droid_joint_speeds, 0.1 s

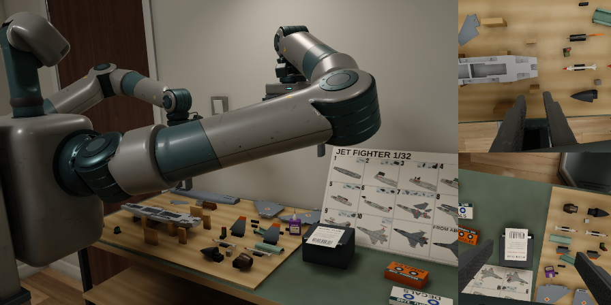R joints 122 69 -93 110 -69 111 -135, 473 -429 1128, 0 1 -100, 0 100 1, 128. L joints 114 8 -101 110 -70 76 -78, 457 -60 996, 0 1 -100, 8 -100 -1, 28. Torso joints 647. Base. Camera -350 -816 1315, 80 57 -20, 57 -82 -6

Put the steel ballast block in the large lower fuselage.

[0.00, 0.02, 0.00, 0.01, -0.01, 0.00, -0.01, 0.00, -0.22, -0.50, -0.08, -0.37, -0.14, -0.10, 0.29, 0.78, 0.000, 0.000, 0.000, 0.00]
